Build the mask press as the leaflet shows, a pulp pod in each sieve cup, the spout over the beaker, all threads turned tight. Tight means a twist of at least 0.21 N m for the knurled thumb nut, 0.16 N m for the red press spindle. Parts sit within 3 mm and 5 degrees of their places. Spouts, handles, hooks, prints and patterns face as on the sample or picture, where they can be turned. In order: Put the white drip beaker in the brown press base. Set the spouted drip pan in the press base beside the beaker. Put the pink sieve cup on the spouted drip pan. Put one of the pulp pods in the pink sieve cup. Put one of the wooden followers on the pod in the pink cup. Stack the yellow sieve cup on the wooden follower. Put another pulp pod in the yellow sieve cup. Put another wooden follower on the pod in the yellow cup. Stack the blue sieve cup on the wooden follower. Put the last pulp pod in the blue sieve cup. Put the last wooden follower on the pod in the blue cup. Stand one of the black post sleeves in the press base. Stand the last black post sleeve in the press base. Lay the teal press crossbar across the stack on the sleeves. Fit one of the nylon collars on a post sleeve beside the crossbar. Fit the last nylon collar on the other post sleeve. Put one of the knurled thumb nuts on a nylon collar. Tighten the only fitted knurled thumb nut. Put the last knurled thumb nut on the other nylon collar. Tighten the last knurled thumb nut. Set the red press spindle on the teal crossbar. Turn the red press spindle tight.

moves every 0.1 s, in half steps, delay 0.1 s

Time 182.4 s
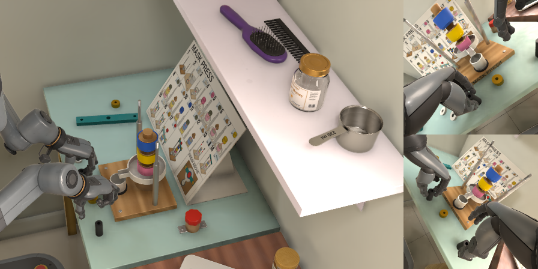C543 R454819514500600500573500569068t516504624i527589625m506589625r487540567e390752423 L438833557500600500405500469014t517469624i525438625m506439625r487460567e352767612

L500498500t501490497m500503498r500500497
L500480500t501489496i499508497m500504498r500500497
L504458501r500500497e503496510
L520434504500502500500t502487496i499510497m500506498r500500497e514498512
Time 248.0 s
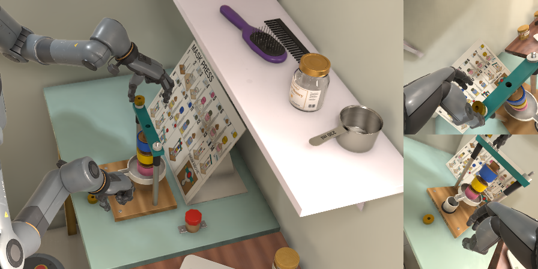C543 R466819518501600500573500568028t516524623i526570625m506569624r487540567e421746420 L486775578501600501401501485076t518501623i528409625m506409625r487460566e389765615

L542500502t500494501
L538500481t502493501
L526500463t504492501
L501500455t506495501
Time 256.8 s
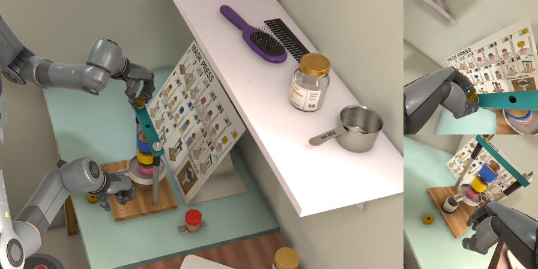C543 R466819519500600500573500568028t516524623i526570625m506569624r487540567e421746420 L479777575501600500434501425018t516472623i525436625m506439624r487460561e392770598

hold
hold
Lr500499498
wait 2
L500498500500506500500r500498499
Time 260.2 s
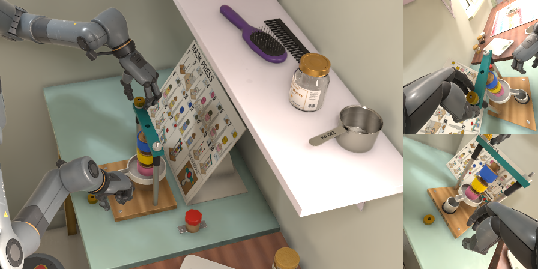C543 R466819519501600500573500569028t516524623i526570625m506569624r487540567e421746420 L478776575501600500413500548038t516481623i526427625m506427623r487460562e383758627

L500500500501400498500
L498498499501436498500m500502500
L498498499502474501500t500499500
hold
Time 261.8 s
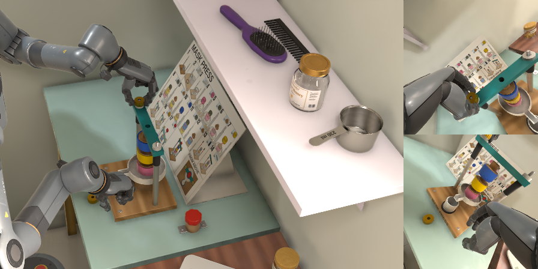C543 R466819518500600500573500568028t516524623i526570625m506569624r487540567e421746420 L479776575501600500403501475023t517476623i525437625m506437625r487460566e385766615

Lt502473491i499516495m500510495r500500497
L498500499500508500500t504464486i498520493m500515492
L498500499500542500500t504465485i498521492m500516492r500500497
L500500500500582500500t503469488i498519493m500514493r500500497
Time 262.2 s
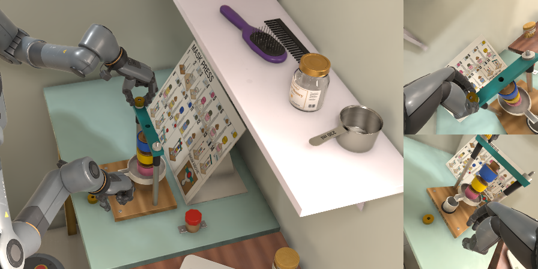C543 R466819518500600500573500568028t516524623i526570625m506569624r487540567e421746420 L479777575501600500403501475019t517473623i525438625m506438624r487460565e385766615

L500500500500602500500t502466485i498521491m500515492
L498500499500598500500i498522491m500513493r500500497
L498500495500562500500t499467486i498524490m500511494r500500497
L499498493500524500500i498526489m500509495
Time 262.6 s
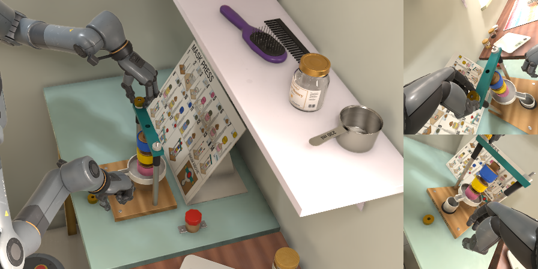C543 R466819519500600499573500569028t516524623i526570625m506569624r487540567e421746420 L479777576501600501408501539016t521471623i525435626m506442623r487460561e382758628

hold
Lt497468486m500508496r500499498
hold
hold
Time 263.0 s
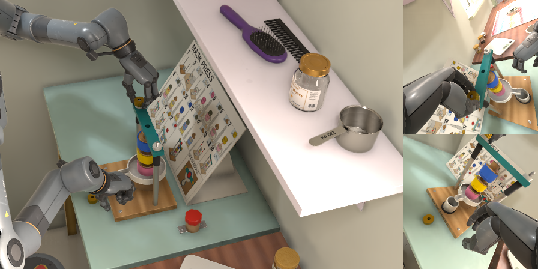C543 R466819519500600500573500569028t516524623i526570625m506569624r487540567e421746420 L479777576501600501412501548016t521471623i525435626m506443623r487460558e383757629

L498498495499532502500t497468486i498526490r500498499
L498498495499556502500
L499498493500542500500
L497498492500518500500
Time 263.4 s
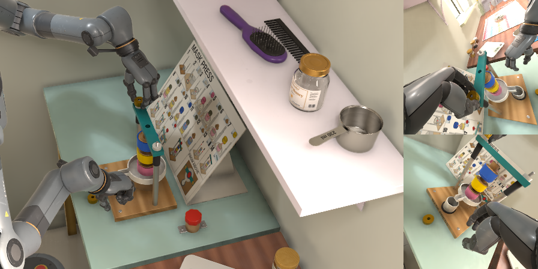C543 R466819519500600500573500568028t516524623i526570625m506569624r487540567e421746420 L479777576501600500423500564016t521471623i525435626m506443623r486458556e385753632

Lt494468486m500506497
hold
hold
hold
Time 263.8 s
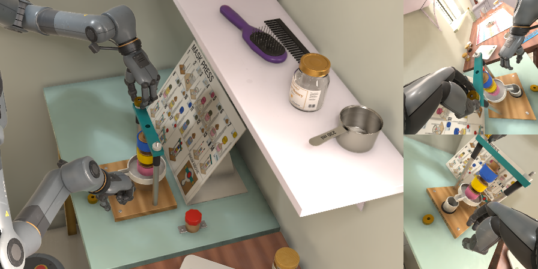C543 R466819519500600499573500568028t516524623i526570625m506569624r487540567e421746420 L479777576501600500428501569016t522471623i525435626m506443623r486457556e385752633

R497486497500502500500 Lt496474490i498522492m500505497
R495476491500506500500 Lt497490497i499509498m500502499
R489484478501516498500 Lt500501500i500499500m500499500
R484498465501526498500 Lt500501500i500499500
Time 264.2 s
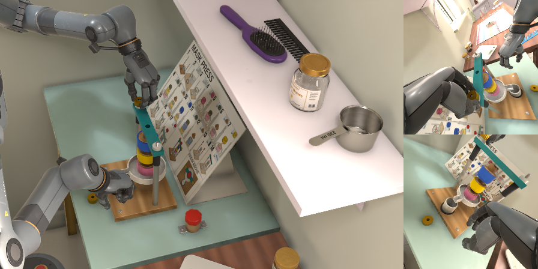C543 R466816518500600499574500567028t516524623i526570625m506569624r487540567e421745419 L479777576501600500428501569016t522471623i525435626m506443623r486457556e385752633

R478506457500532500500 Lt500501500i500498500m500498500
R477508456500534500500 L494496493t499501500i500498500m500497500
R477510456500534500500 L494480493t499504499i501495499m500493500r500500501
R480510460500532500500e452498496 L491464490500502500500t496510500i501492499m500485501r500501505
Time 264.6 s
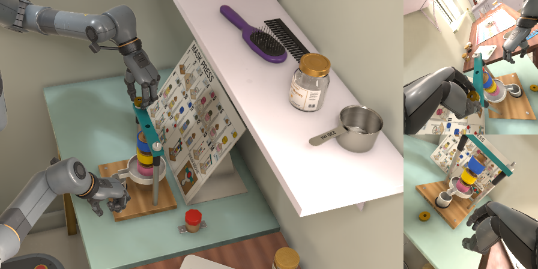C543 R463817511501600499585500552028t516524623i526570625m506569624r487540567e409745417 L479776576501600500428501570020t523474623i525433626m506442623r486457556e386752633

R484508470500524500500e467498497 L475470477500510500500t496508500i501494499m500485500
R488506480498516499500e477500499 L456492463500520500500t496504501i500497500m500490501r500501505
R495504491498508499500 L444524452502526501500t497499501m500498501r500501505
L442548447502526501500i500501500r500501505
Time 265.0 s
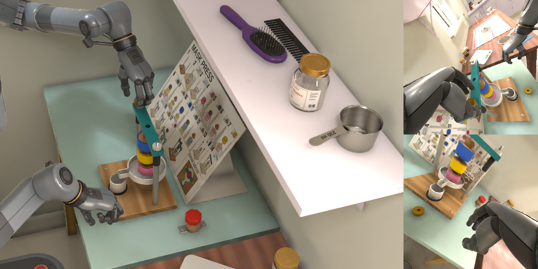C543 R459819503501600499595500532028t516524623i526570625m506569624r487540567e401745416 L474771571501600500434501575041t519482623i526425625m506425624r487458561e386752634

L448568447499520502500r500501504
L458580449499512502500
L465590452500506500500
R500500500 L467592452498504499500e468534468
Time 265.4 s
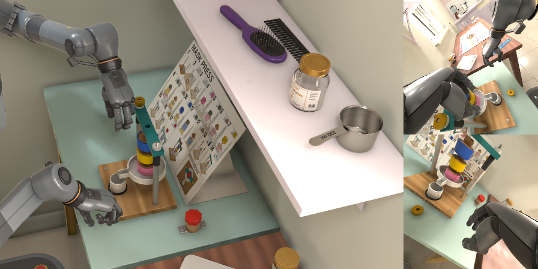C543 R458819503501600499595500531028t516524623i526570625m506569624r487540567e401745416 L463785560501600501446500584038t517480624i526426625m506426625r487460566e380756631

L467594454498504499500e468532466
L467594454500504500500e470528467
L468592457500504500500e475524466
L468592455500504500500
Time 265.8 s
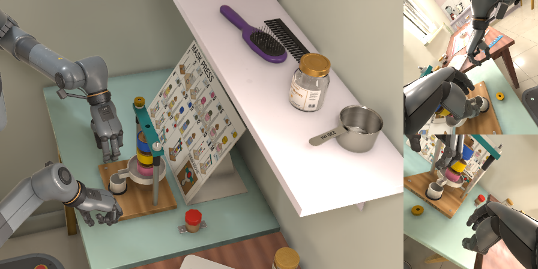C543 R458819503501600499595500532028t516524623i526570625m506569624r487540567e401745416 L456805550501600500449500586038t517480624i526426625m506426625r487460567e373762624

L470590458500504500500
L472584463500504500500
L482566476
L492548488498502499500
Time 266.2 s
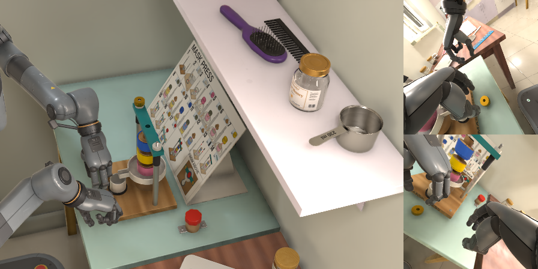C543 R458819503501600499595500532028t516524623i526570625m506569624r487540567e401745416 L449825541500600501451500587038t517480624i526426625m506426625r487460567e370767617

L499526497
L500508500
hold
hold
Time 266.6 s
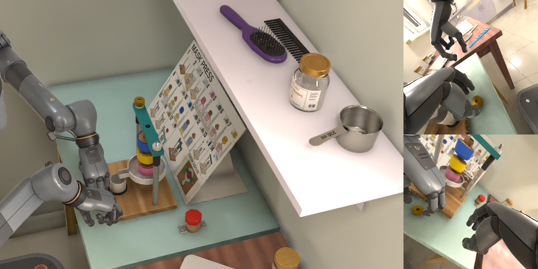C543 R458819503501600499595500532028t516524623i526570625m506569624r487540567e401745416 L448831540501600500452500588038t517480624i526426625m506426625r487460567e369768615

hold
L500508500
L500518500
L500522500
L500522500
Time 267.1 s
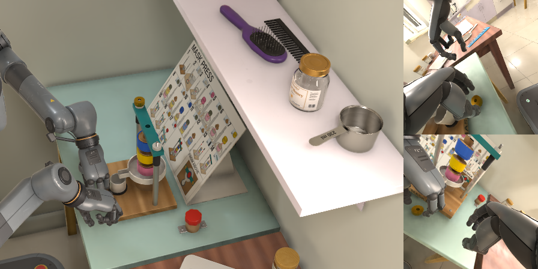C543 R458819503501600499595500532028t516524623i526570625m506569624r487540567e401745416 L448833540501600500452500588038t517480624i526426625m506426625r487460567e369768615

L500522500501500498500
L500518500
L499512502
hold
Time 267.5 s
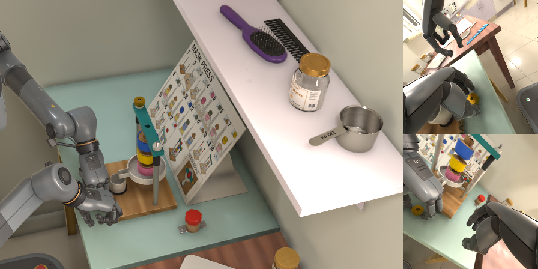C543 R458819503501600499595500532028t516524623i526570625m506569624r487540567e401745416 L448838540501600500452500588038t517480624i526426625m506426625r487460567e369768614

hold
L500502500t500494500i499507500m500506500
L500500500t500488500i499512500m500511500
Lt500487500i499513500m500512500
L500498500t501493498i500504499m500503499
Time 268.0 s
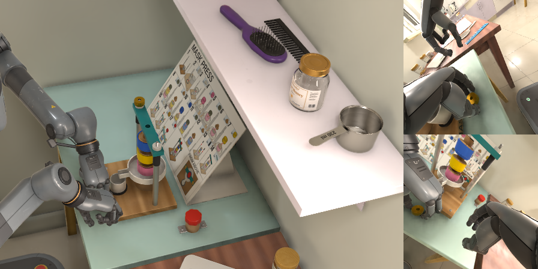C543 R458819503501600499595500532028t516524623i526570625m506569624r487540567e401745416 L448838540501600500452500588029t517476624i525432625m506431625r487460567e369768614

L500480500t502485495i500506497m500504497r500500498
L504458501t503476491i499511495m500508495r500500497
L518432499t502483495i499510497m500507497
L533412494r500500497
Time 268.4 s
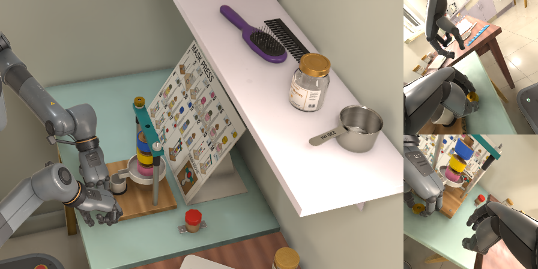C543 R458819503501600499595500532028t516524623i526570625m506569624r487540567e401745416 L448835540501600500452500588020t517471623i525434625m506435624r487460566e369768615

L545402490t502482494i499512496m500508497r500500497
L550400488t502479493i499513496m500509497e552498495
L552400488t502478492i499514495m500509496r500500497
L550400488i499513496
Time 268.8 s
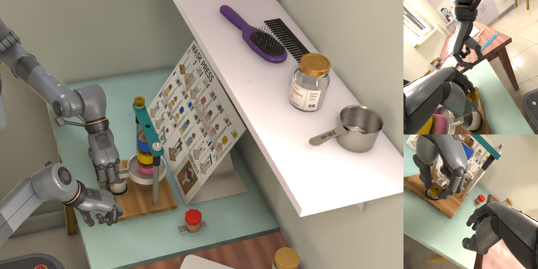C543 R458819503501600499595500532028t516524623i526570625m506569624r487540567e401745416 L457814538502600500452501588019t517470623i525435624m506436624r487460561e378767616

L549400490t503478492r500499497
L549402490
L552402488
L554402489r500499498
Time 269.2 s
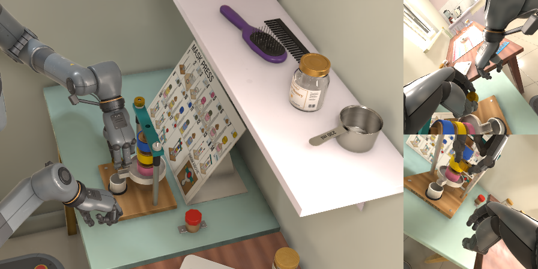C543 R458819503501600499595500532028t516524623i526570625m506569624r487540567e401745416 L468792535501600500452500588019t516470623i525435624m506436623r487459558e392764614

L559410493
L565422498
L574440504
L574458508
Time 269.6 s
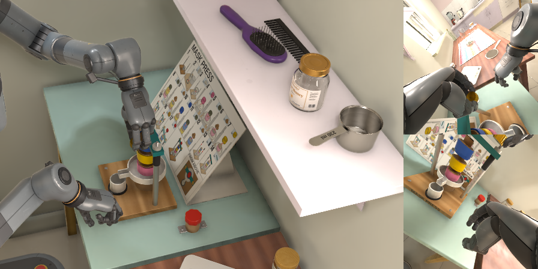C543 R458819503501600499595500532028t516524623i526570625m506569624r487540567e401745416 L481773534501600500452500588019t516470623i525434624m506436623r487458557e408757611

L553482506
L528500505
L510514502
L502518501t503485496i499510497m500506498r500499500
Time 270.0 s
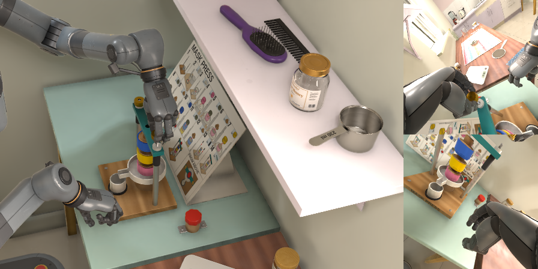C543 R459819503501600499595500531028t516524623i526570625m506569624r487540567e401745416 L492768535501600500452500588019t516470623i525434624m506436623r487458556e417752608

L500514500t503486496
hold
Lm500505498
hold
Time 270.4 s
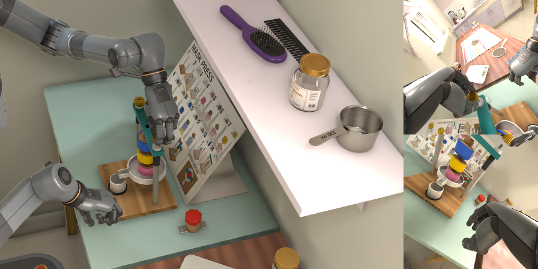C543 R458819503501600499595500532028t516524623i526570625m506569624r487540567e401745416 L493771535501600500452501588019t517471623i525434624m506436623r486457556e416753608

hold
L497504503
L496510505499500497500
L497510503
L499510502
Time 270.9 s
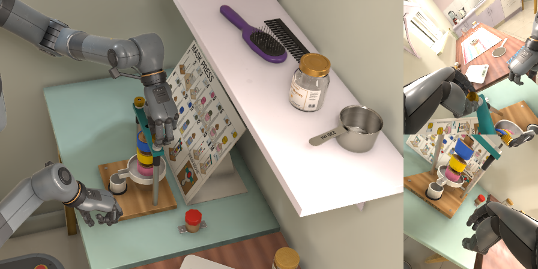C543 R458819503501600499595500532028t516524623i526570625m506569624r487540567e401745416 L492772535502600500452501588019t517471623i525434624m506436623r486457556e415753609

L500508500
L500510500
L500508500
L500508500
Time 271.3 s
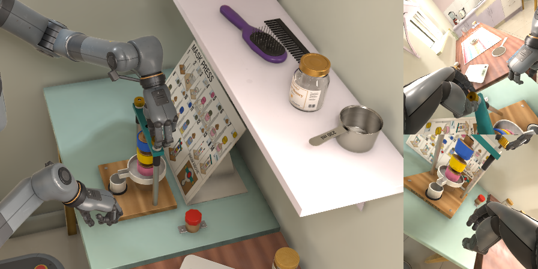C543 R458819503501600499595500532028t516524623i526570625m506569624r487540567e401745416 L492774535502600499452502588019t517471623i525434624m506436623r486457556e414754609

hold
Lt502483495i499511497m500506498
L500504500t502480493i499513496m500508497
Lt503478492i499514496m500509497
Lt502483495i499510497m500506498
L501502498t501494499i500504499m500502499
Lt500501500i500499500m500499500
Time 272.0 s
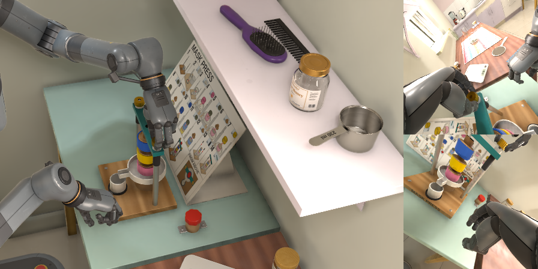C543 R458819503501600499595500532028t516524623i526570625m506569624r487540567e401745416 L492774535503600499452502588019t517470623i525435624m506436624r486457556e414754609

L501504496t500501500i500498500m500498500
L502502494t500502500i500498500m500498500
L503500493t500502500i500497500m500497500
L505500493t501505500i501494500m500494500r500501502
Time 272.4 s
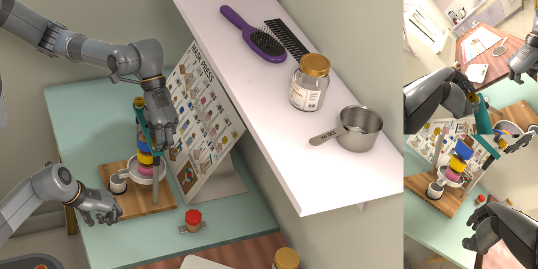C543 R458819503501600499595500532028t516524623i526570625m506569624r487540567e401745416 L493775535502600500452502588025t516475624i525433624m506434624r486457556e414754608

L505500493502500501500t501511500i501489500m500488501r500501505
L503500493t501517499i501485500m500484501r500501505
L503500493t500522499i502483500m500481501r500501505
L505500493t500515500i501487500m500486500r500501505
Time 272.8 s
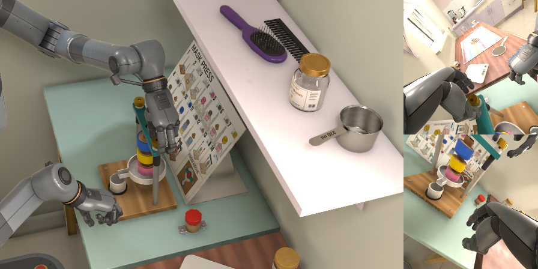C543 R458819503501600499595500532028t516524623i526570625m506569624r487540567e401745416 L494775533502600500452501588052t517488623i527420625m506420625r487458561e415754607

L505500493499500502500t500506500r500501504
L502500494r500501503
L502498494
L504498495r500500501
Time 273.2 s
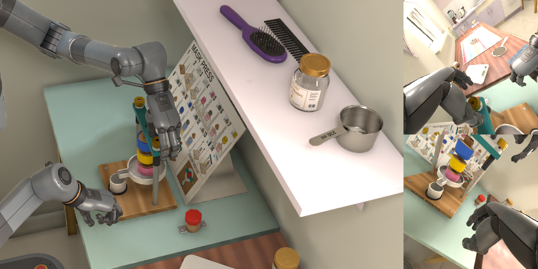C543 R458819503501600499595500531028t516524623i526570625m506569624r487540567e401745416 L494775532501600500452500588072t517498623i528410625m506409624r487460566e417753606

L505500493r500500501
L503500493
hold
hold
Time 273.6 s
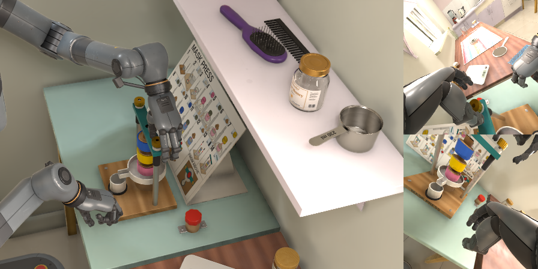C543 R458819503501600499595500532028t516524623i526570625m506569624r487540567e401745416 L495775531501600500452500588072t517497623i528410625m506409624r487460567e418753605

hold
L508500497
L516500491
L527500487
L534500485e527480487
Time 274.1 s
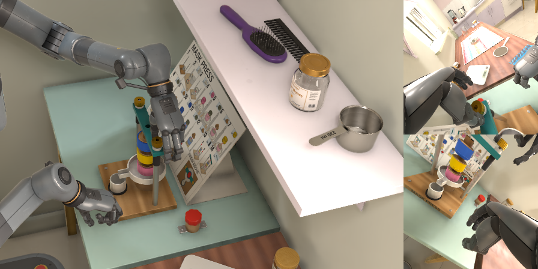C543 R458819503501600499595500532028t516524623i526570625m506569624r487540567e401745416 L497775530501600500452500588075t517500623i528410625m506409624r487460567e419752604

L530498473t499496501e532470491
L516500459t500494501e530468495
L494500457t501493501e519478501
L474498464t504493501e502494505
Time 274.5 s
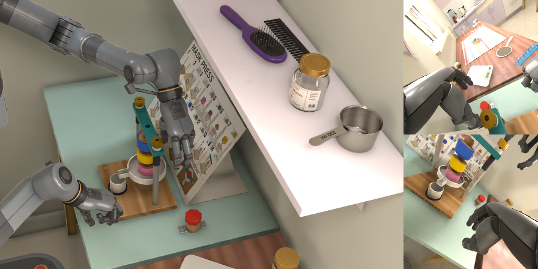C543 R459819503501600499595500532028t516524623i526570625m506569624r487540567e401745416 L503775525501600500452500588075t513500623i528410625m506409624r487460567e425747602

L459498484t506495501
L455500506t507500500
L466502527t505503500
L485502537t502504500
